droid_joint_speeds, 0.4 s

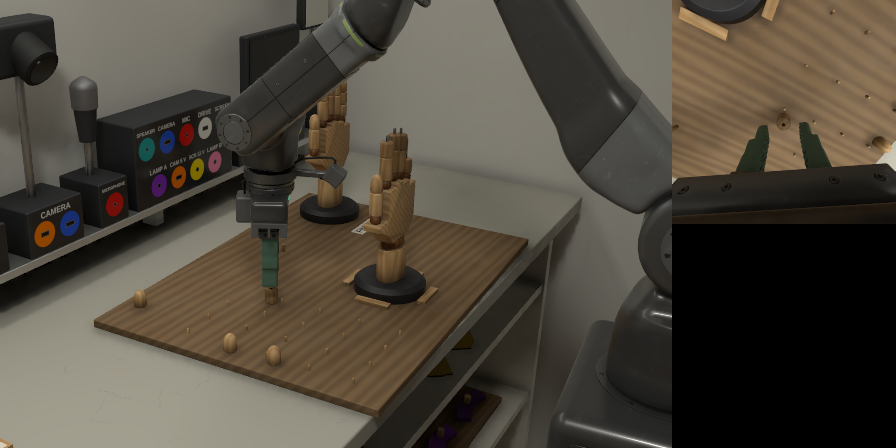R joints -2 49 83 0 48 -24, 592 -45 60, 0 -1 -100, -45 89 -1, 34. Torso joints 480. Base. Camera 55 940 585, 38 -85 -38, -91 -42 3

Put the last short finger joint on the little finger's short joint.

[0.00, 0.06, 0.01, 0.00, -0.07, 0.00, 0.69, 0.000, 0.000, 0.000, 0.000]
